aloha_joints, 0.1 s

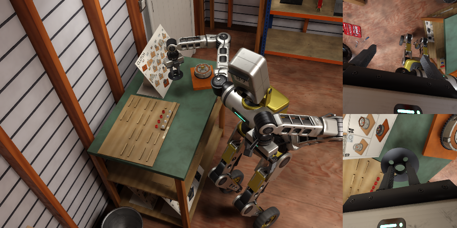R joints 76 136 -77 106 101 -91 69, 97 -599 172, -1 0 -100, -99 15 1, 30. L joints 6 143 28 94 -30 109 -154, 283 287 466, 0 0 -100, 0 -100 0, 110. Torso joints 367. Base. Camera 845 742 1527, -30 -59 -75, -83 55 -10
[0.112, 2.489, 0.496, 1.639, -0.532, 1.909, -2.683, 1.00, 1.323, 2.377, -1.338, 1.845, 1.759, -1.587, 1.210, 0.27, 0.367, 0.000, 0.000, 0.000]

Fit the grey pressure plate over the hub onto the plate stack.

[0.108, 2.491, 0.497, 1.637, -0.532, 1.906, -2.683, 1.00, 1.323, 2.378, -1.339, 1.844, 1.759, -1.587, 1.207, 0.00, 0.367, 0.000, 0.000, -0.114]
